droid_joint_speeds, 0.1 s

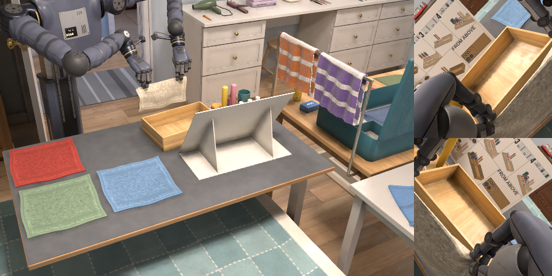R joints 72 -8 -96 107 34 -104 103, 375 154 178, 6 -1 -100, 99 11 5, 0, tips 17 31 124, 24 48 125, 6 46 125, -10 43 55, -22 42 51. L joints 0 98 -26 130 61 -27 24, 409 321 178, 6 -1 -100, -87 49 -5, 0, tips 14 -36 125, 24 -49 125, 7 -51 127, -10 -43 56, -22 -42 51. Torso joints 764. Base. Camera 1759 -908 1004, -58 61 -53, 71 70 3

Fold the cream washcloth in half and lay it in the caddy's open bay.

[0.00, 0.00, 0.00, 0.00, 0.00, 0.00, 0.00, 1.00, 0.000, 0.000, 0.000, 0.000, 0.000, 0.000, 0.000, 0.000, 0.000, 0.000, 0.000, 0.000, 0.000, 0.000, 0.000, 0.00, 0.00, 0.00, 0.00, 0.00, 0.00, 0.00, 1.00, 0.000, 0.000, 0.000, 0.000, 0.000, 0.000, 0.000, 0.000, 0.000, 0.000, 0.000, 0.000, 0.000, 0.000, 0.000, 0.000, 0.000, 0.000, 0.00]
